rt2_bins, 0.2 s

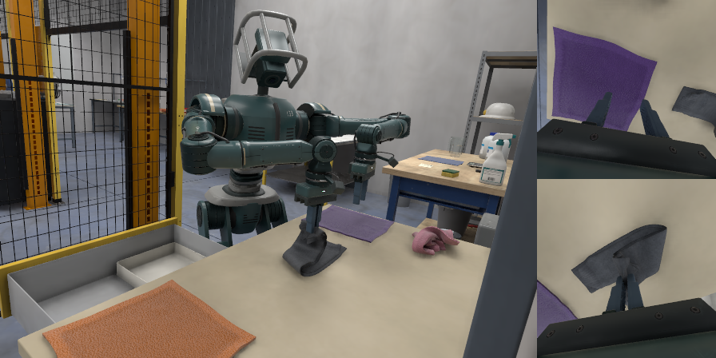R 450 -40 243, 0 0 -100, 17 -99 0, 6. L 345 219 271, 0 1 -100, 50 -87 -1, 50. Base. Camera 1120 -565 568, -85 48 -24, 47 88 8

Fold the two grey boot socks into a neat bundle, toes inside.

0 128 138 118 127 128 136 243 128 128 128 128 128 128 140 128 128 128
